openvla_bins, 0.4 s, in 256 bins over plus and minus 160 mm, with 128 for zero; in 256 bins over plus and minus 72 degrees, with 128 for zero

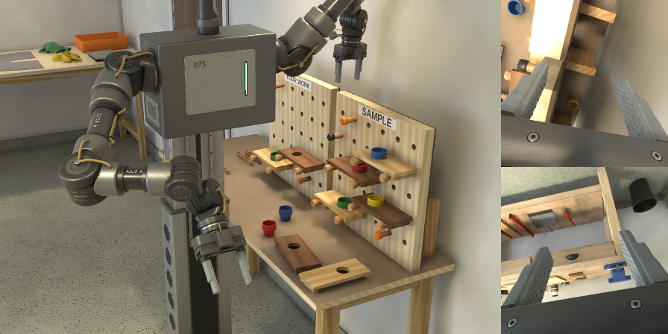R -42 260 1442, 31 91 -26, 88 -18 43, 70. L 342 -315 2273, -3 90 44, 87 -19 46, 72. Base. Camera 1076, -1 -93 -38

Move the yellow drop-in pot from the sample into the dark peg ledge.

129 128 128 128 128 128 162 127 128 129 128 128 128 168 156 127 123
